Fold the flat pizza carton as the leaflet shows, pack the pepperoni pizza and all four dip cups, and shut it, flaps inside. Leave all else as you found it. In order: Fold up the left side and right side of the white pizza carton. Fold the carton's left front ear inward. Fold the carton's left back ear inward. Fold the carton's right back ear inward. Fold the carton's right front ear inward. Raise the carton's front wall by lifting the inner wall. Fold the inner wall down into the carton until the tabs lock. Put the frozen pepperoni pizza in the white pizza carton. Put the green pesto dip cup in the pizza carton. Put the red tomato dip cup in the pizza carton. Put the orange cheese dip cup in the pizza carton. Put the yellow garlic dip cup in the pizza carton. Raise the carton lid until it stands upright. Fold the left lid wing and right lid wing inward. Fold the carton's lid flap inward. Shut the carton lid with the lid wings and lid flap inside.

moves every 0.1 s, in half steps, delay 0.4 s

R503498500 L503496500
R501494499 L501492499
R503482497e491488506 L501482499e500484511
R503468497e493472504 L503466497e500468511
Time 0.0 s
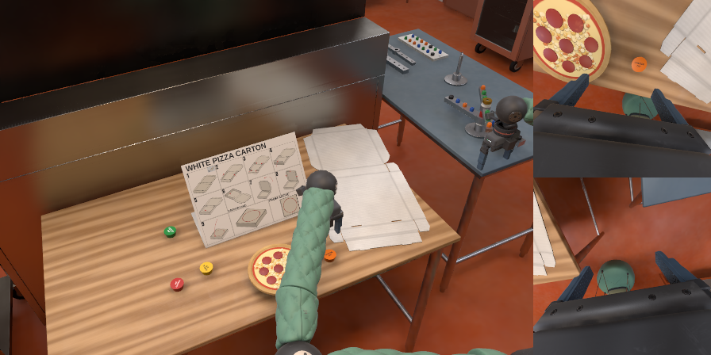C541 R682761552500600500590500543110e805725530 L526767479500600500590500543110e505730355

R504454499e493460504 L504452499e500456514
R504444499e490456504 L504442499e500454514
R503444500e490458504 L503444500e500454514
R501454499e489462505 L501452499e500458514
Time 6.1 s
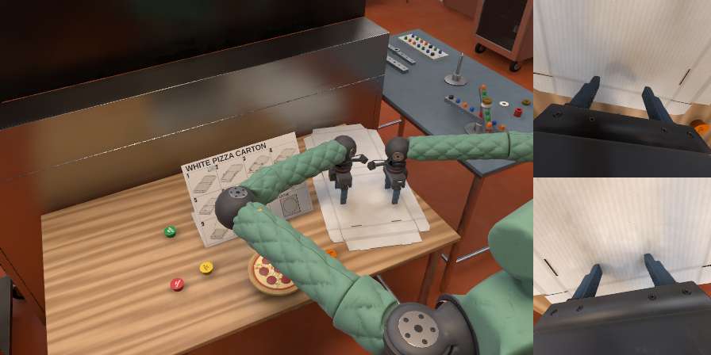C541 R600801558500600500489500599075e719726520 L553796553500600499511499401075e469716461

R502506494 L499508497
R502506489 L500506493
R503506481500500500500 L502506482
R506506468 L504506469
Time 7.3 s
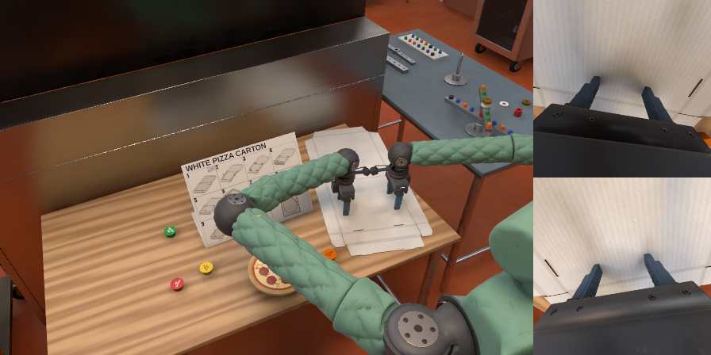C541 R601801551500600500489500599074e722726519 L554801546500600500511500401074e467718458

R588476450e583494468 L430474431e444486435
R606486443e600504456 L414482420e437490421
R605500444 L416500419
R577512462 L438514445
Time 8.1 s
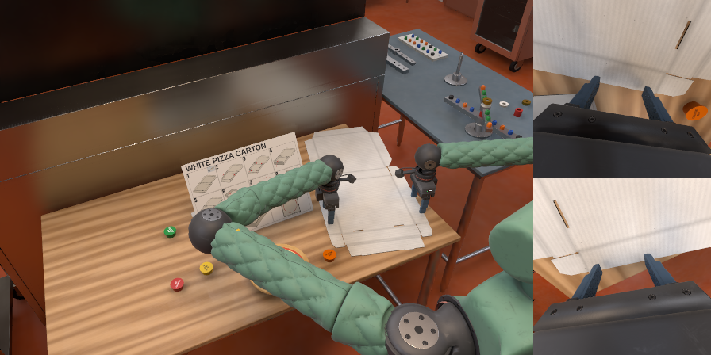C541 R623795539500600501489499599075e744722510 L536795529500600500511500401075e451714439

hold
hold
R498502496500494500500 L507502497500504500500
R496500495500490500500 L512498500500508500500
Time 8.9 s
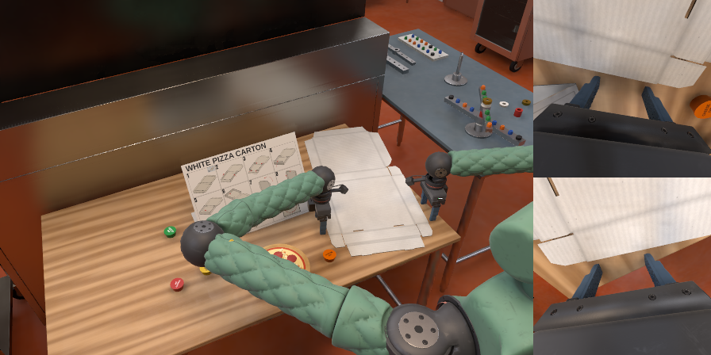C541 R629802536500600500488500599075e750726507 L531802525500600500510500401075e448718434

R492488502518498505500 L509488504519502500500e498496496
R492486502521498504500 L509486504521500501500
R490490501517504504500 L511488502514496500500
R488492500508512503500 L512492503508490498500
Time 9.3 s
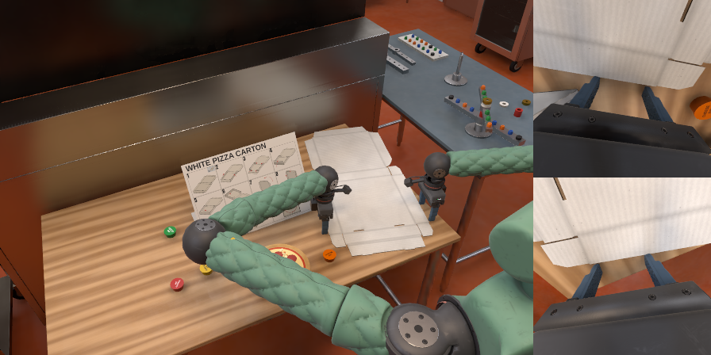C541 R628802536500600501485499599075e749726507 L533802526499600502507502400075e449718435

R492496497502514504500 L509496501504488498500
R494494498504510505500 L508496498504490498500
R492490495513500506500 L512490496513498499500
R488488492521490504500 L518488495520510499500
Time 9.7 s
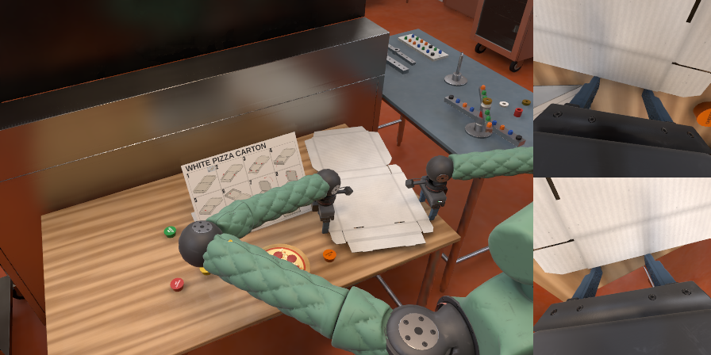C541 R627800537499599514487486598075e750724507 L533800526497599513509513401075e447716433

R483490494517478504500e495494504 L521490497517522496500
R479494496505470503500 L522494500507532497500e501504503
R477496499498466503500 L524496504499536497500e509502515
R478496497498464503500 L526496505498536496500e507502514
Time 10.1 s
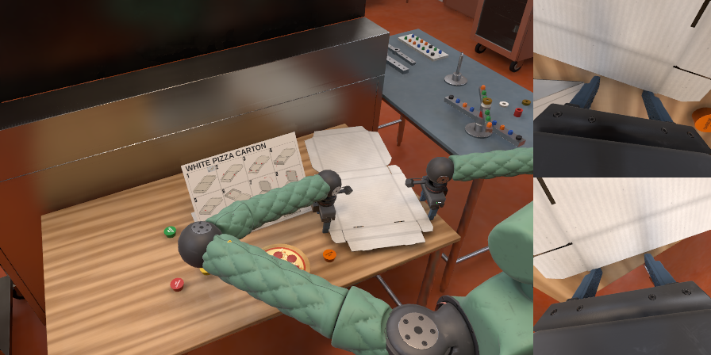C541 R627800537499598518492482598075e751724506 L533800527495598517514517403075e446717432

R479498496498464503500 L526498500498534496500e509506515
R477496495498464503500 L524496499499536497500e509502515
R478496493498464503500 L525496498499536497500
R478496493498464503500 L525496498498536496500
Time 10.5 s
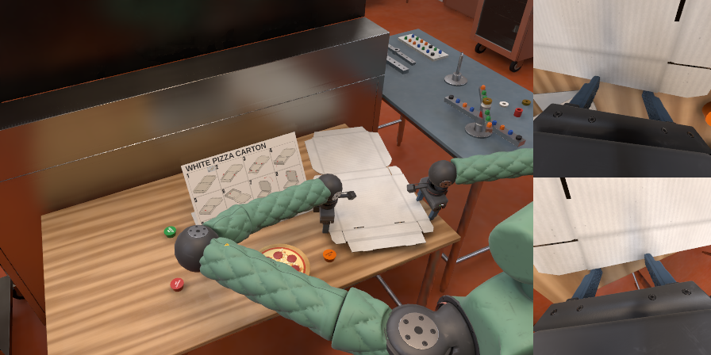C541 R625799537495597523471477593075e751722506 L535799526500597524492523403075e445716430

R479498491498464503500 L524498496497536498500
R481496492497468501500 L524496496497532498500
R484500495492480495500 L519500496491520503500
R486502496486494489500 L516502498483506508500
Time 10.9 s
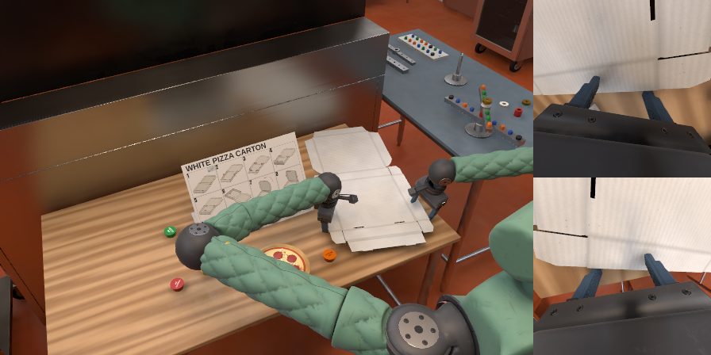C541 R622799536489598519446478581076e751721506 L538799527506598521465522409076e446716430

R489504495481502485500 L513504499478498512500
R489504495479504484500 L516504498476496511500e540492559
R487500494479504484500 L517500496476496511500e541486558
R487494494481504485500 L517494496478496512500e541490555
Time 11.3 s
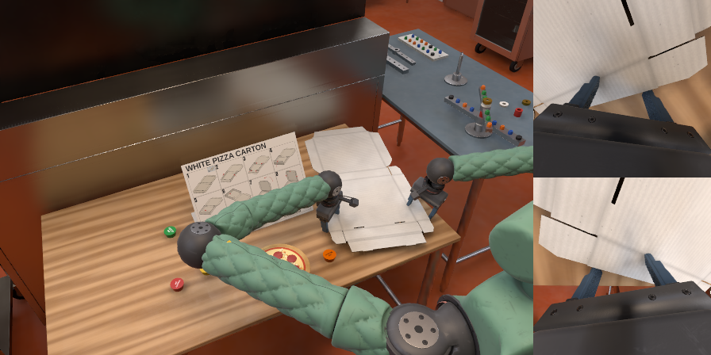C541 R620800535489598513428483567076e749721507 L541800526508599515445517418076e447716433

R488498492487504491500 L514498497486496507500e532502542
hold
L511502498
R492504495497504501500 L511502498497496498500
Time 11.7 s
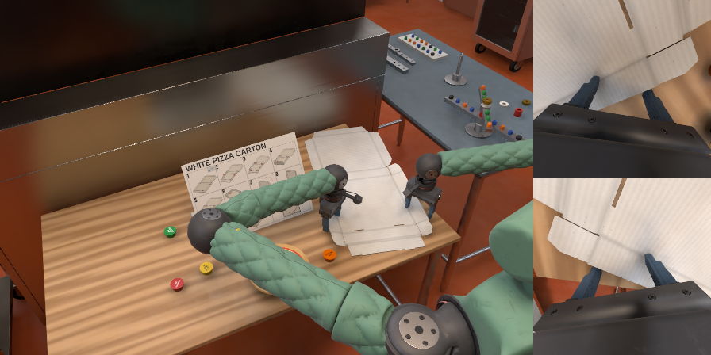C541 R620800535501600501427500568077e741719512 L541800526498600500443499418077e453713442

hold
R492502495
R489496495 L514496497
R484488495497506501500 L517488499497494498500
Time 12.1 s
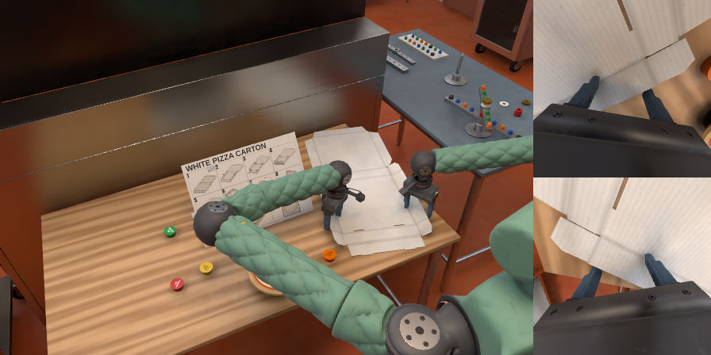C541 R619799534506600496426507567077e737718513 L542799526494600495443492418077e456712445

R482482495501510506500 L522480500501490496500
R478476497505518510500 L524476504508484491500
R475476498510526511500 L527476503513476492500
R471476498508530510500 L528478504512470493500
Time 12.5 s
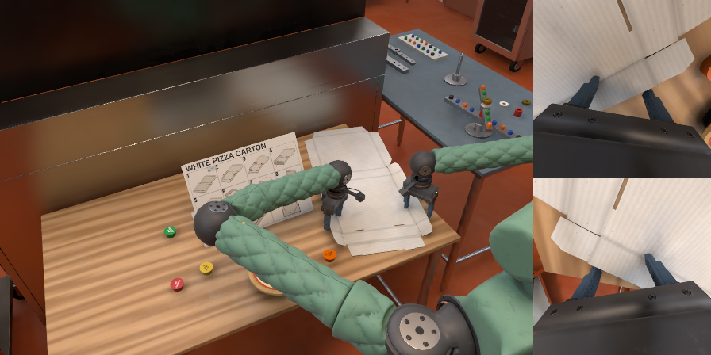C541 R619799534506600496426508567077e737718513 L542799526494600494443492418077e456712445

R463482498505526508500 L537482505506472494500
R460488495502522504500 L543488504502478497500e524498530
R458498494e457502518 L546498503
R458506494e460504517 L541506503
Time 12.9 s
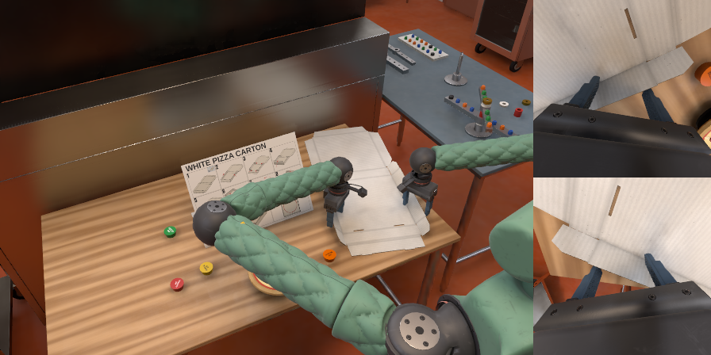C541 R616795534502600499434502575076e737717514 L545794527498600498452497412075e455710445

R464512496 L537514502
R474514495 L528514501
R501500498 L503500499
R525482502 L477484495
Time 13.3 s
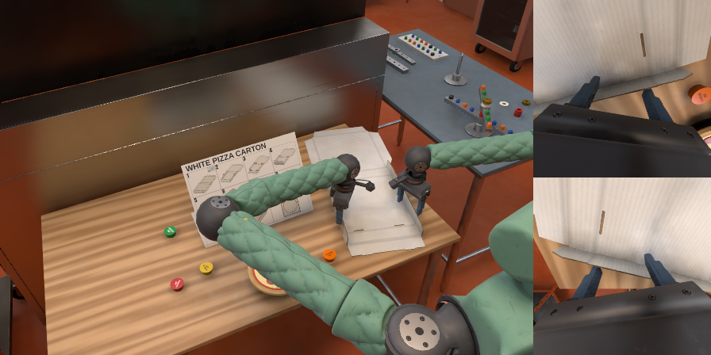C541 R609793534501600500442501582075e732717515 L551793528499600499462499408075e458709448

R541472503501504503500 L459474493501496498500
R544470502502506501500 L458470492501494498500
R543470504502510501500 L457468493503490499500
R542470506502514501500 L460470495503486499500
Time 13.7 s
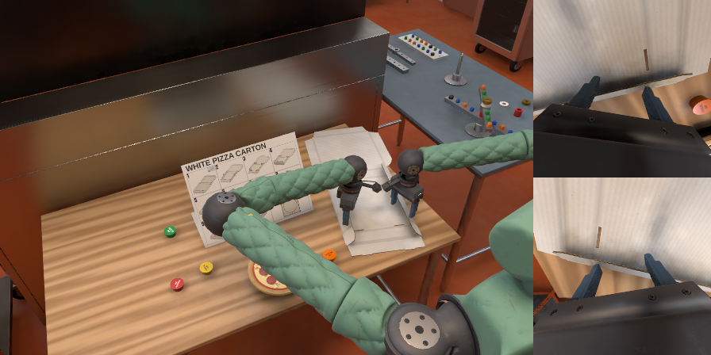C541 R605795534501600499443501582075e728717517 L556795528499600499462499407075e461710451

R536468504500520500500e528488487 L466468497500480500500
R529466502500524500500e518486490 L473466497500476500500e497488491
R516476501500518500500e508492495 L485476497500482500500
hold
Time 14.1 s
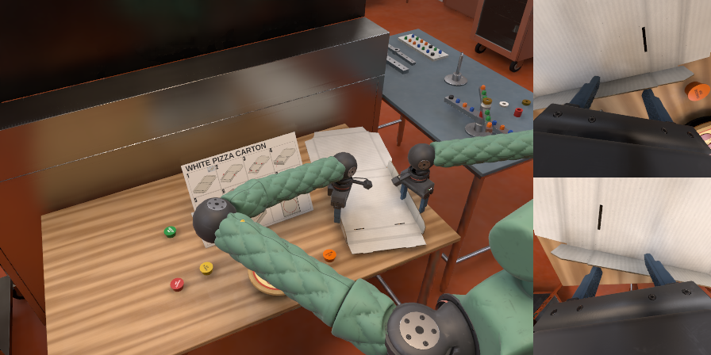C541 R614790535500600500446500584075e737715513 L547790527500600500466500406075e455708444

R501498498
hold
hold
hold
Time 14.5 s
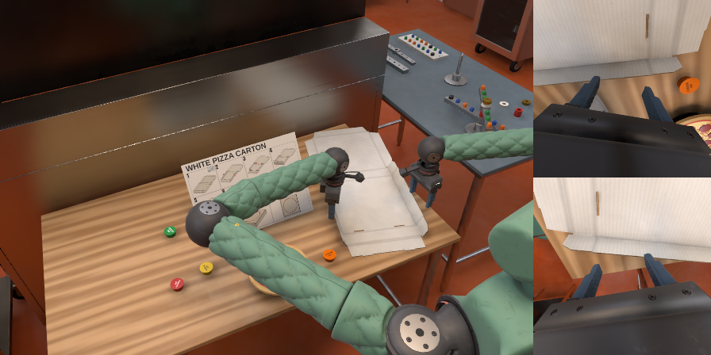C541 R619784535500600500458499591075e743712510 L541784527500600500479500402075e452706439

R502496497 L502496497
R502494497 L503494495
hold
hold
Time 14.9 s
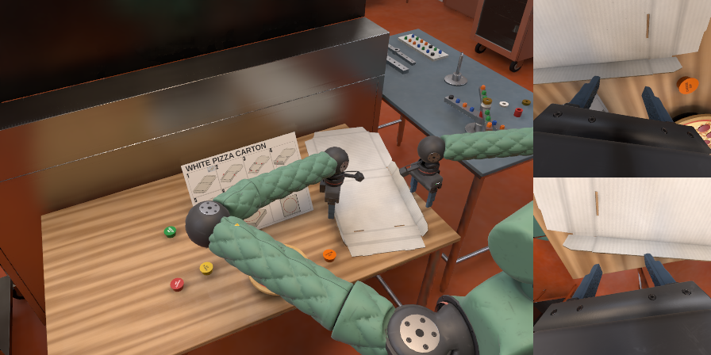C541 R620784535500600500459500591075e742712510 L541784527500600500480500402075e452706439

hold
R472500525500514500535 L501498498500500500460
R445504552500528500500 L501498491500496500460
R431506565500534500500 L497500457500484500460
R434510564500534500500e419512533 L493500419500472500460e475504462
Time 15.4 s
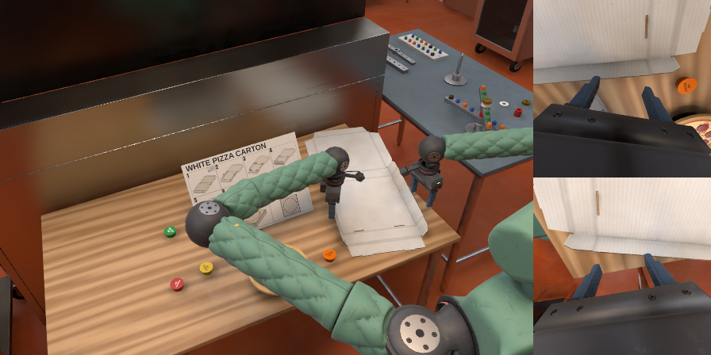C541 R620784535500600500459500591075e743712510 L541784526500600500480500402075e452706439

R447522549500528500500e429516528 L494498396500464500465e467502448
R462540533502520501500e444526521 L496502397500464500500e467506448
R482562517502512501500e462542514 L499526421500472500500e480518468
R495572508e475546510 L502550453500482500500
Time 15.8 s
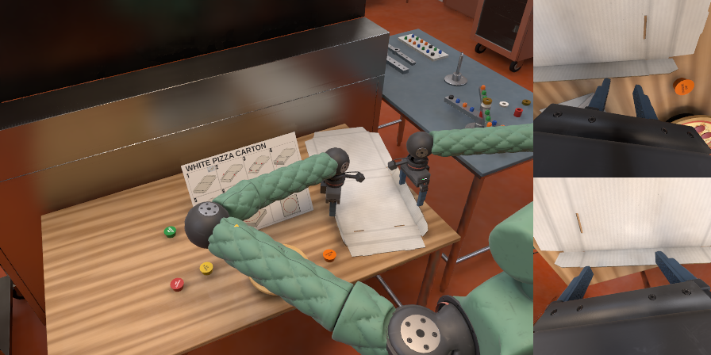C541 R609785546500600500476500597110e729713516 L541784521500600500487500401034e449706434

R502566504e484540506 L506570480
R503544499 L509572494
R502520497 L522544500
L533516500
